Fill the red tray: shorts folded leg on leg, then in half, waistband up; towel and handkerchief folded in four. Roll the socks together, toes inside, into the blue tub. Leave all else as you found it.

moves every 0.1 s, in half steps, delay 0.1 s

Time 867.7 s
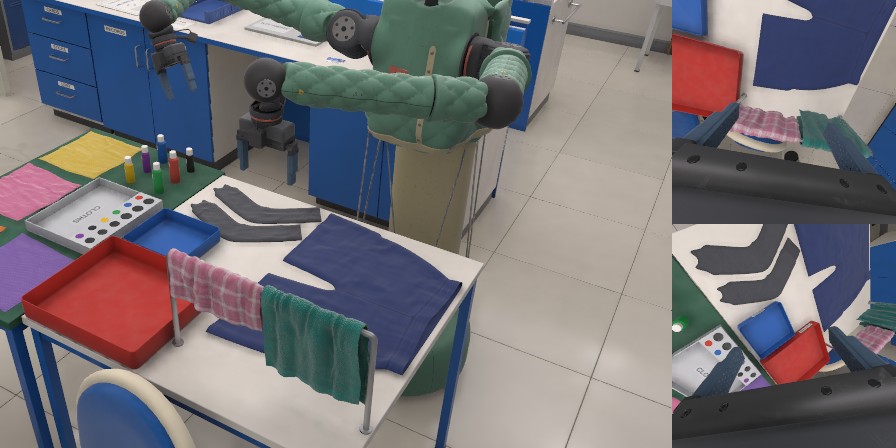C534 R405711716537583458560444443110e405673864 L473698590500600500588500453110e597659615

R543486423475528453500
R537480423476528451500
R534474418477532445500
R526470418480534443500
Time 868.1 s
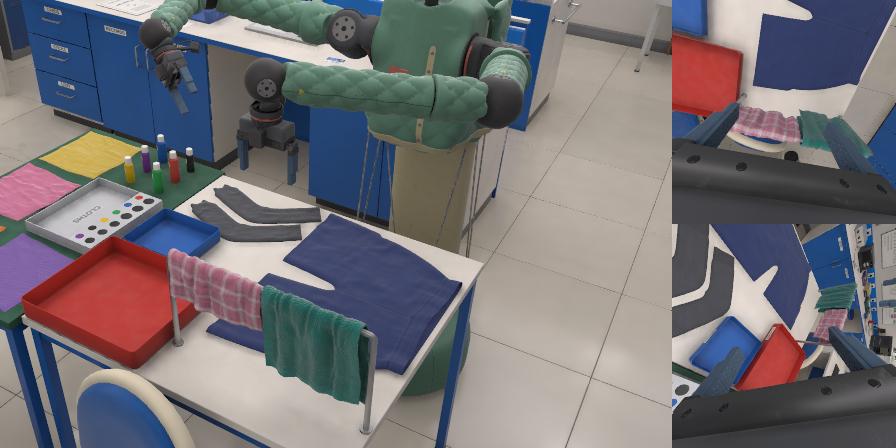C534 R412709699551557436524419447110e402683859 L473699590500600500588500453110e597659615

R521470417482534439500e477578452 Le478508504
R511470417485534436500e478576447
R505466409486540428500e478570439
R496478411492538426500e479568438
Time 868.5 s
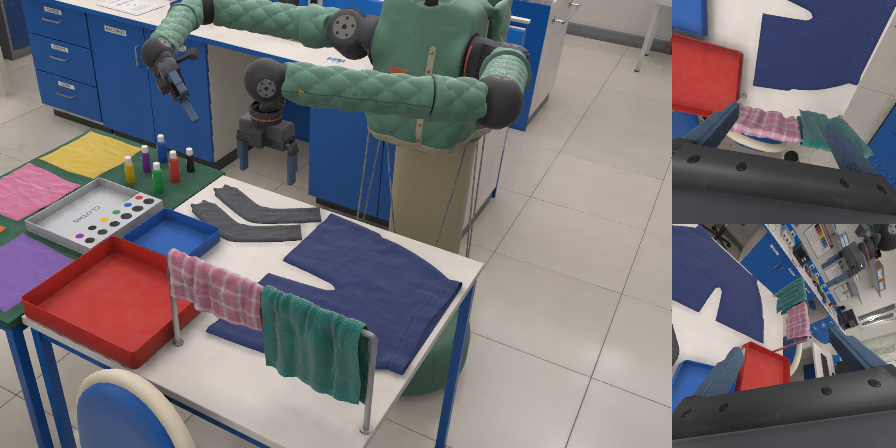C534 R415703681551525418473414457110e398696851 L473698590500600500588500453110e598659615

R488486417496538428500e482562439
R483496420501538427500e484558438
R480508423502538426500e485554429
R477522425507536425500
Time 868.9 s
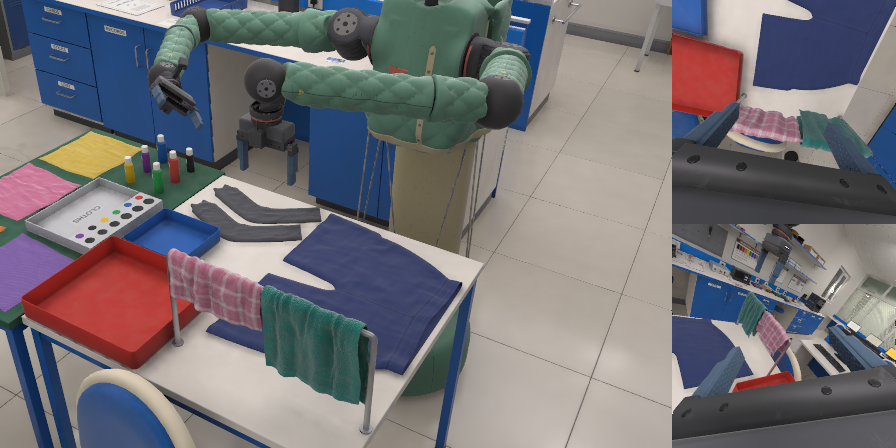C534 R411702660529499404418448476110e395705840 L473699590500600500588500453110e598659615

R477538425511536424500
R481552427517538425500
R490568433522538429500
R498580437525538429500
